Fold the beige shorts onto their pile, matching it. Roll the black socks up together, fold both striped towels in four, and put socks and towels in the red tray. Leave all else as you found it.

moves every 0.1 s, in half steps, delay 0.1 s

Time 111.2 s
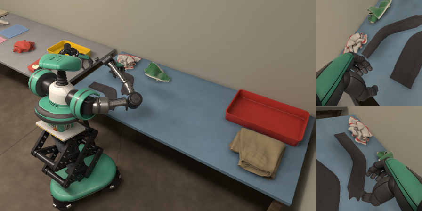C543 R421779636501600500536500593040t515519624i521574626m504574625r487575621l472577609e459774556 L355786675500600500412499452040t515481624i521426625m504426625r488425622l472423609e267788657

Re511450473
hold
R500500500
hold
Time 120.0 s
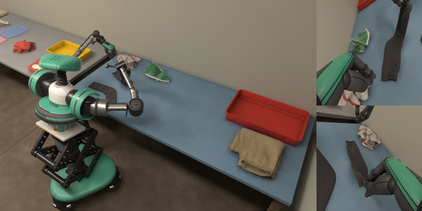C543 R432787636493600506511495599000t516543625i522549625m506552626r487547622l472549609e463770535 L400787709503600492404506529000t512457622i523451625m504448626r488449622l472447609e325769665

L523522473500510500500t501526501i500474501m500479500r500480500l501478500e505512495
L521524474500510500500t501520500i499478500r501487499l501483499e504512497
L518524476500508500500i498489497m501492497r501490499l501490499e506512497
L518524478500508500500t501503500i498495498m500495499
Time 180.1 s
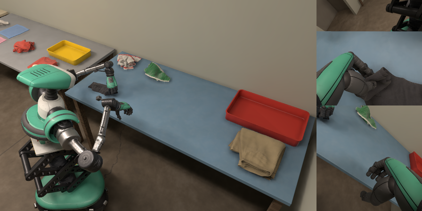C543 R441781530500600500555500583040t515519624i521574625m504575626r488575622l472577609e412762432 L404814630491599511477487596005t515469625i522449626m504449626r487452622l473451609e328788647

L497480507476494492500
L497484507478492492500
L496486509480490494500
L493488507482486493500
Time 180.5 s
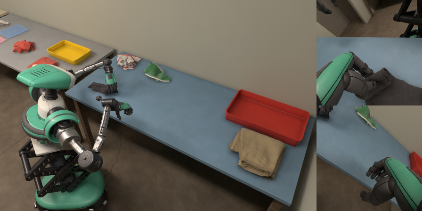C543 R441781530500600500555500583040t515519624i521574625m504575626r488575622l472577609e412762432 L404811630496600496472503596005t515469625i522449626m504448626r487452622l473451609e325789648

L493488505484484493500
L493490505484482493500
L491490508484482491500
L489492508484482491500
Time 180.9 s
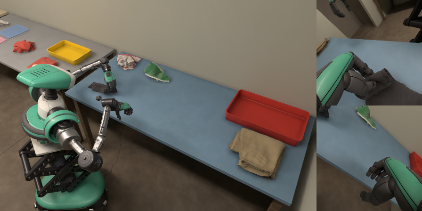C543 R441781530500600500555500583040t515519624i521574625m504575626r488575622l472577609e412762432 L402809631502599484462515591005t515469625i522449626m504448626r487452622l473451609e319791648

L489492508486482492500t502480494
L489494508486482492500e465514497
L488494510486482492500e464516495
L488496510484484493500e460512495
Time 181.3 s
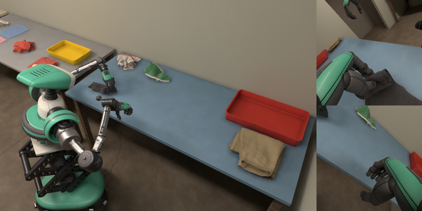C543 R441781530500600500555500583040t515519624i521574625m504575626r488575622l472577609e412762432 L401807633511596475453527584005t515468625i522449626m504448626r487452622l473451609e312792649

L488498510486482490500
L487500509486482490500
L487500509488482490500
L487502509490482490500
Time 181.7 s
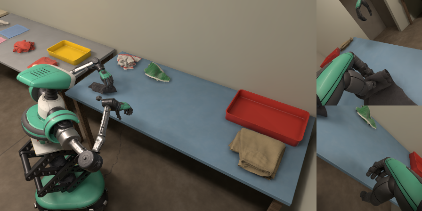C543 R441782530500600500555500583040t515519624i521574625m504575626r488575622l472577609e412762432 L398807634520593468445538575005t514468625i522449626m504448626r487452622l473451609e303794648

L486504511490480490500
L486506511490480488500
L486506511491480487500
L486508511491482487500
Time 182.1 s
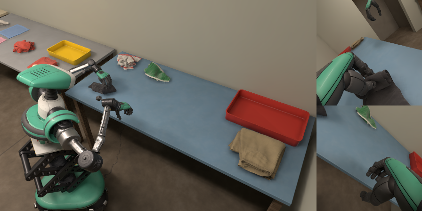C543 R441781530500600500555500583040t515519624i521574625m504575626r488575622l472577609e412762432 L396807636532588465439547564005t514468625i522449626m504448626r487452622l473451609e293794646

L484508511492482489500
L484510513490480490500
L484512513490480488500
L484514511490482488500
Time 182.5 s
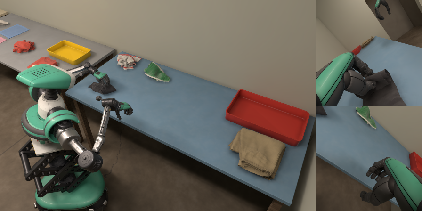C543 R441782530500600500555500583040t515519624i521574625m504575626r488575622l472577609e412762432 L394809639543583465435556552005t514468625i522449626m504448626r487452622l473451609e283794644

L488512510492484491500
L493506505497492494500
hold
L500500500500500500500
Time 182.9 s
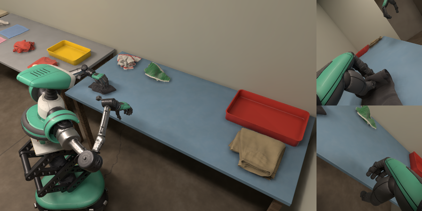C543 R441781530500600500555500583040t515519624i521574625m504575626r488575622l472577609e412762432 L392810640551579466435561544005t514468625i522449626m504448626r487452622l473451609e277797639

hold
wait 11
L500498500502500502500t502482494i498510496m500505497r500499500l499499500
L500498500503500506500t502491497i499500499m500497498r500492500l498492501
L498498500505500507500t501503499i499487500m500487499r500484500l498485501
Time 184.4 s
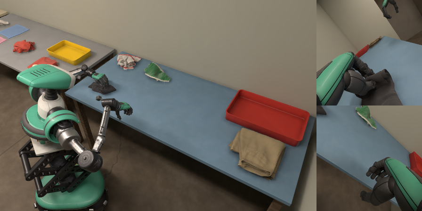C543 R441782530500600500555500583040t515519624i521574625m504575626r488575622l472577609e412762432 L392811641550579466434561544005t514468625i522449626m504448626r487452622l472451609e277797639

L496500501505500505500t501508500i499483500m501487499r500483500l501480500
L496500501505500505500t501510500i499484499m501487500r501490499
L494498503503500507500t500506500i499492499m500493500r501493499
L494498503503500507500t500502500i500498499m500497500
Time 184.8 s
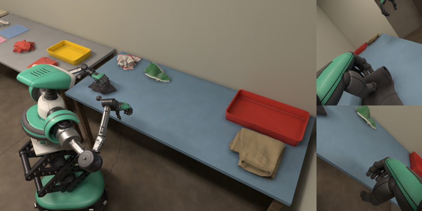C543 R441782530500600500555500583040t515519624i521574625m504575626r488575622l472577609e412762432 L392811641547582469432557546026t515474624i521432626m504433625r487434622l472431610e277794641

L494498503503500506500i500501500
L493500503505500505500
L493498505505500507500
L493500505505500507500
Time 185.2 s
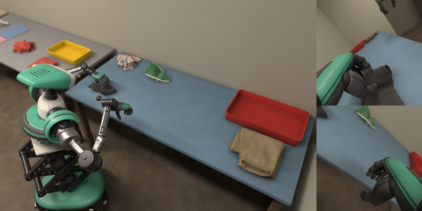C543 R441782530500600500555500583040t515519624i521574625m504575626r488575622l472577609e412762432 L390811642543585471429552548031t515476624i521430625m504430625r488431621l473429609e276791642

L493498505505500507500
L491500506506500509500e496474509
L489498506508500511500
L487500509509500515500
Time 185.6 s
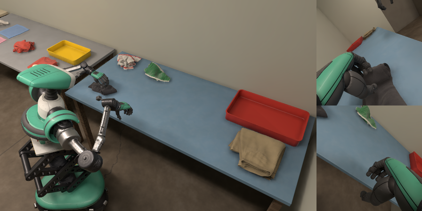C543 R441782530500600500555500583040t515519624i521574625m504575626r488575622l472577609e412762432 L389811643539589474427546550031t515476624i521431625m504430625r488430621l473429609e276787643

L484498511511500516500
L482500512512500518500
L482500512512500518500
L483500509512500518500
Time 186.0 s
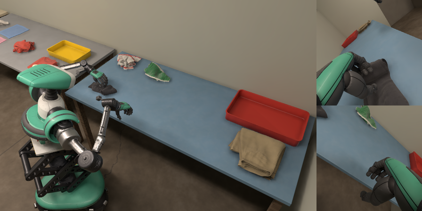C543 R441782530500600500555500583040t515519624i521574625m504575626r488575622l472577609e412762432 L385811645529594481422534552031t515476624i521431625m504430625r488430621l473429609e275780645

L487498509512500518500
L493498503511502516500
L496494503511502516500
L500488500509500515500
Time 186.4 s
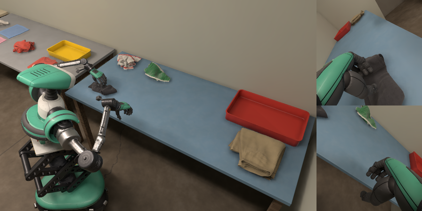C543 R441781530500600500555500583040t515519624i521574625m504575626r488575622l472577609e412762432 L382811647517598489419520555031t515476624i521431625m504430625r488430621l473429609e276772647

L502478500509500513500
L504468497508500511500
L504460497510500512500
L504454497509500513500
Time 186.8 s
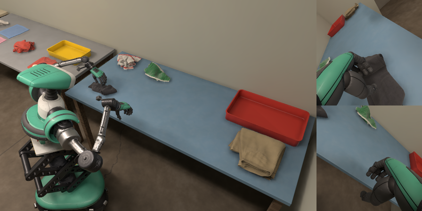C543 R441782530500600500555500583040t515519624i521574625m504575626r488575622l472577609e412762432 L382807647508600495418509556031t515476624i521431625m504430625r488430621l473429609e280774649

L504452499508500511500
L502468500505500507500
L500486500
hold
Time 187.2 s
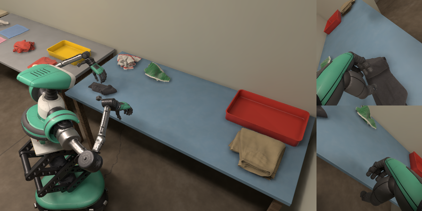C543 R441782530500600500555500583040t515519624i521574625m504575626r488575622l472577609e412762432 L382799647500600501417500556031t515476624i521431625m504430625r488430621l473429609e286778650

hold
hold
L521502484501506506500t500505500i500494500m500495500r500494500l500494500
L543504467504510511500t500511500i500489500m500489500r500488500l500488500
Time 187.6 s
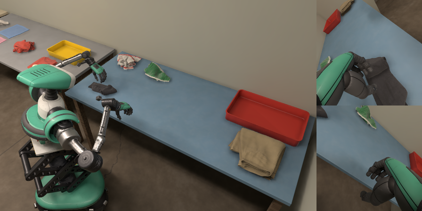C543 R441782530500600500555500583040t515519624i521574625m504575626r488575622l472577609e412762432 L382799647500600501417499556031t515476624i521431625m504430625r488430621l473428609e286778650

L557506459507514515500i500489500l500489500
L554506463509514515500t500507500i500494500m500494500
L547508467509514513500
L539510470509514513500
